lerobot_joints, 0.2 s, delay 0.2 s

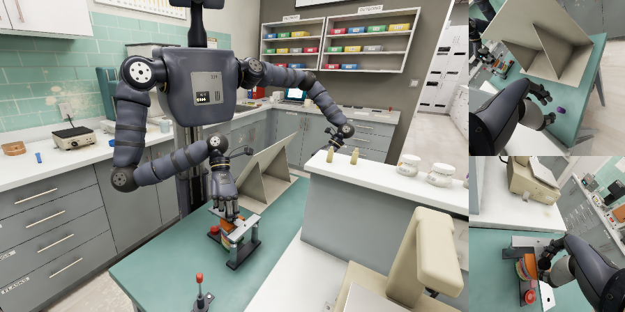R joints 15 20 -56 123 -13 -105 72, 394 -80 132, 0 0 -100, 95 -32 0, 28, tips 15 25 124, 24 68 125, 6 69 125, -9 41 57, -22 41 52. L joints 40 84 -81 81 128 -70 -132, 290 495 86, 0 0 -100, 33 95 0, 23, tips 15 -28 124, 24 -66 126, 6 -66 125, -10 -40 66, -21 -39 59. Torso joints 904. Base. Camera 867 -377 566, -77 51 -39, 55 84 1
{"right_j1.pos": 14.8, "right_j2.pos": 20.2, "right_j3.pos": -55.9, "right_j4.pos": 123.5, "right_j5.pos": -12.6, "right_j6.pos": -104.8, "right_j7.pos": 71.7, "right_grip.pos": 30, "right_thumb_x.pos": 15.3, "right_thumb_y.pos": 24.9, "right_thumb_z.pos": 124.3, "right_index_x.pos": 24.1, "right_index_y.pos": 67.8, "right_index_z.pos": 125.0, "right_middle_x.pos": 6.1, "right_middle_y.pos": 68.8, "right_middle_z.pos": 125.3, "right_ring_x.pos": -9.2, "right_ring_y.pos": 40.7, "right_ring_z.pos": 57.3, "right_little_x.pos": -22.0, "right_little_y.pos": 40.7, "right_little_z.pos": 52.1, "left_j1.pos": 39.5, "left_j2.pos": 83.9, "left_j3.pos": -80.6, "left_j4.pos": 80.7, "left_j5.pos": 127.7, "left_j6.pos": -69.9, "left_j7.pos": -132.3, "left_grip.pos": 24, "left_thumb_x.pos": 15.3, "left_thumb_y.pos": -27.8, "left_thumb_z.pos": 124.1, "left_index_x.pos": 23.6, "left_index_y.pos": -66.3, "left_index_z.pos": 125.8, "left_middle_x.pos": 6.1, "left_middle_y.pos": -65.9, "left_middle_z.pos": 125.2, "left_ring_x.pos": -9.9, "left_ring_y.pos": -40.4, "left_ring_z.pos": 66.1, "left_little_x.pos": -21.1, "left_little_y.pos": -39.2, "left_little_z.pos": 59.4, "t1.pos": 904.2, "forward.pos": 0.0, "left.pos": 0.0, "turn_left.pos": 0.0}

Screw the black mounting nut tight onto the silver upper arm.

{"right_j1.pos": 14.8, "right_j2.pos": 20.3, "right_j3.pos": -55.9, "right_j4.pos": 123.5, "right_j5.pos": -12.5, "right_j6.pos": -104.7, "right_j7.pos": 71.7, "right_grip.pos": 36, "right_thumb_x.pos": 15.3, "right_thumb_y.pos": 21.7, "right_thumb_z.pos": 124.3, "right_index_x.pos": 24.1, "right_index_y.pos": 71.5, "right_index_z.pos": 125.0, "right_middle_x.pos": 6.1, "right_middle_y.pos": 71.8, "right_middle_z.pos": 125.3, "right_ring_x.pos": -10.4, "right_ring_y.pos": 40.8, "right_ring_z.pos": 64.4, "right_little_x.pos": -20.7, "right_little_y.pos": 38.6, "right_little_z.pos": 56.8, "left_j1.pos": 39.5, "left_j2.pos": 83.9, "left_j3.pos": -80.6, "left_j4.pos": 80.7, "left_j5.pos": 127.7, "left_j6.pos": -69.9, "left_j7.pos": -132.2, "left_grip.pos": 24, "left_thumb_x.pos": 15.4, "left_thumb_y.pos": -27.6, "left_thumb_z.pos": 124.1, "left_index_x.pos": 23.6, "left_index_y.pos": -66.2, "left_index_z.pos": 125.8, "left_middle_x.pos": 6.1, "left_middle_y.pos": -66.0, "left_middle_z.pos": 125.2, "left_ring_x.pos": -10.0, "left_ring_y.pos": -40.6, "left_ring_z.pos": 66.0, "left_little_x.pos": -21.4, "left_little_y.pos": -39.1, "left_little_z.pos": 58.9, "t1.pos": 904.2, "forward.pos": 0.0, "left.pos": 0.0, "turn_left.pos": 0.0}
